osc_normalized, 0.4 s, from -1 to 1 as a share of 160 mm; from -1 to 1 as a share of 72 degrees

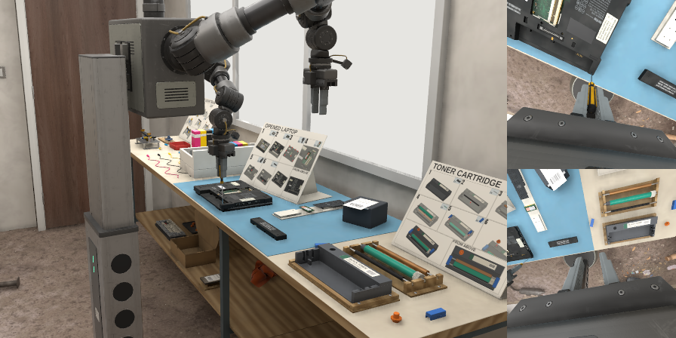R 449 -291 1242, 0 0 -100, -1 -100 0, 30. L 348 175 953, 1 0 -100, 18 -98 0, 14. Base. Camera -498 -1609 1457, 47 85 -24, 88 -48 0

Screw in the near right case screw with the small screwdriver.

[0.000, 0.000, 0.000, 0.000, 0.000, 0.000, 0.46, 0.000, 0.002, 0.006, 0.002, 0.001, -0.198, 1.00, 0.000, 0.000, 0.000]
